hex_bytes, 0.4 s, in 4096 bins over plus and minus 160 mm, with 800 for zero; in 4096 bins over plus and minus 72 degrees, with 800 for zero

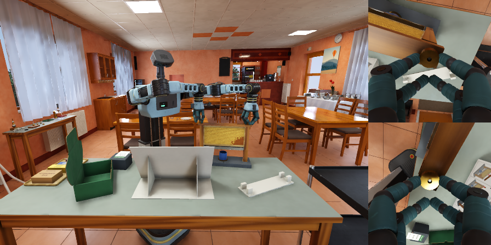R 94 285 1197, 0 100 0, 24 0 -97, 22, tips 19 -19 131, 19 20 131, -19 8 127, -19 -7 127. L 422 287 1125, -1 100 0, 99 1 12, 22, tips 19 19 131, 19 -20 131, -19 -8 127, -19 6 127. Base. Camera 590, 0 24 97, 100 2 0

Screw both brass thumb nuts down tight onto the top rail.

8347838027FD7FEB9DEED80080080080080080080080080080080080083377B7F6800809BA8EF2800800800800800800800800800800800800800800800
